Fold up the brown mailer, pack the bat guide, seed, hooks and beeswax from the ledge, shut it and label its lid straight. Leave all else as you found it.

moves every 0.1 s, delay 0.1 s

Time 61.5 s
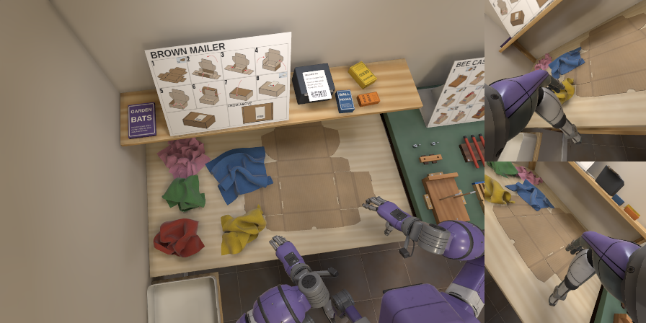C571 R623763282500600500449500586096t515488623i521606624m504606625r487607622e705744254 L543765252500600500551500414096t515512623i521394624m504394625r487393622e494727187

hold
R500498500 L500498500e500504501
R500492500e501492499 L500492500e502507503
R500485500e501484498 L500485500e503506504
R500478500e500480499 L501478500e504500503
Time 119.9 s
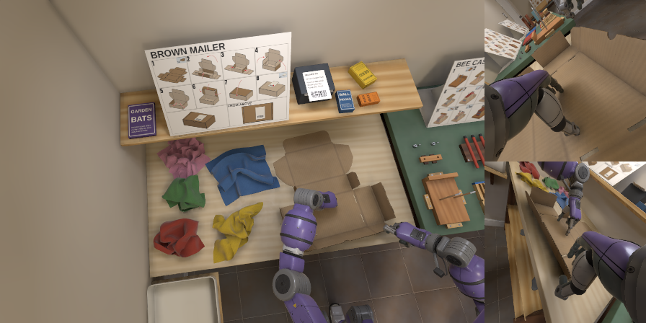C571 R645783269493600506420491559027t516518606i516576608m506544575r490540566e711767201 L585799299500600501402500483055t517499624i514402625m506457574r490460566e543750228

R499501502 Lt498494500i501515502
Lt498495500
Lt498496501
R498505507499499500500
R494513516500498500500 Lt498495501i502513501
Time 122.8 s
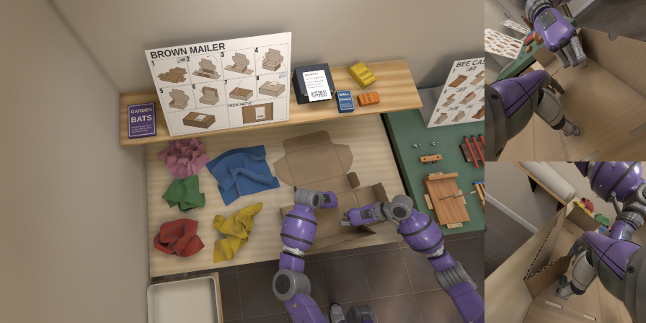C571 R612798284492600501402492484027t516517607i516576608m506544574r490540566e682764233 L586799299500600501402501481055t516501625i515406626m506457574r490460566e542750228

R492508485493500499500 Li502503500
Lt493502499
R503494505t501500500 L497508498i502503501
R510481518 L497498498i502502501
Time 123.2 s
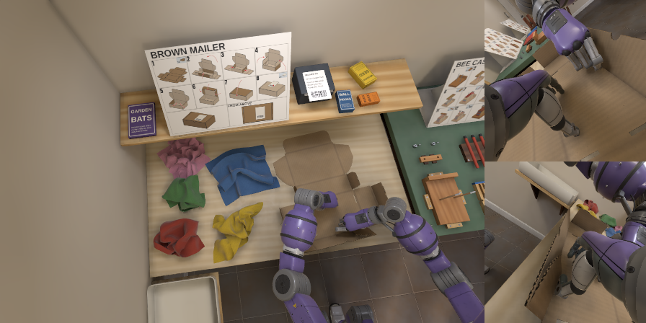C571 R608800277493599492402492484025t516519606i516576608m506543574r490540566e679765232 L586799299500600501402500481056t515501624i515405625m506457574r490460566e542750228

R514473523t500499500 L492485501500498500500t497505499i503499501
R514472517 L483471506501493500500t503508499i501493499
R514475511t499499501 L476464510502489501500t505507500i499491499
R514476509 L476462513502488501500t505504500i498494498
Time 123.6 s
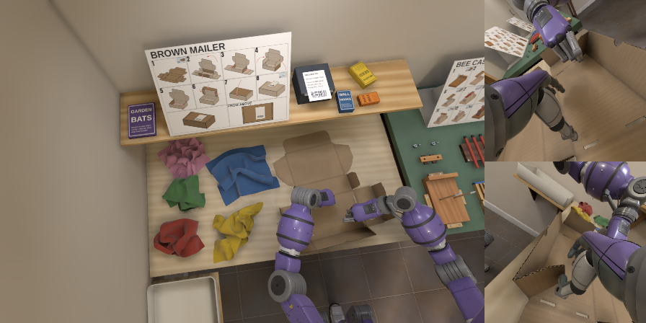C571 R613789285493599492402491484026t517518606i516576608m506543574r490540566e680760238 L581791301500600501403500475065t511508623i517401625m506457574r490460566e539749227

R512474510501503500500 L479462515502487501500i498497499e485482503
R510471511503510499500t500499500 L481461516502487501500
R499478514504514499500 L485469512502490500500t501500500
R483495519504515499500 L493486505
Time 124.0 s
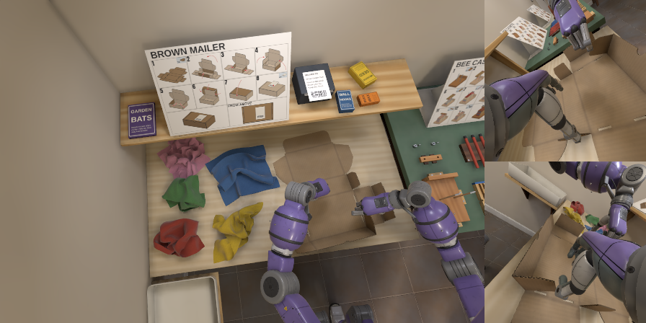C571 R618778290493600496401492493027t516517607i516576608m506543574r490540566e684756240 L572775307498600505410500457069t514510623i515396624m506457574r490460566e532742228

R478505517504512499500 L498497501500499500500
R487504509
hold
hold
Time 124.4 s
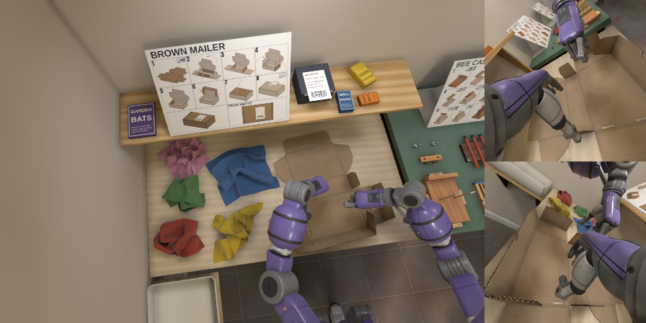C571 R612778296494600500400493506027t516517607i516576608m506543574r490540566e680756241 L571773308498600505410500455069t515510623i515396624m506457574r490460566e532740228

hold
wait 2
R500500499
hold
hold
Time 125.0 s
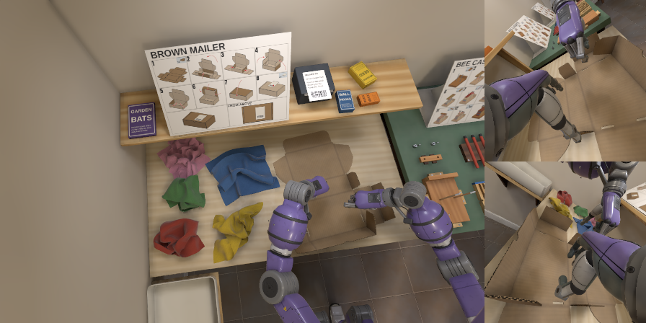C571 R612778295493600501400493506027t516517607i516576608m506543574r490540566e680756241 L571773308498600505410500456069t515510623i515396624m506457574r490460566e532740228

R500501500
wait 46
Lm500500501
Lt500501500i502499500m499498515r500502508
Li504499500m498481539r499495532
Lt500502500i505499500m498457547r497465553
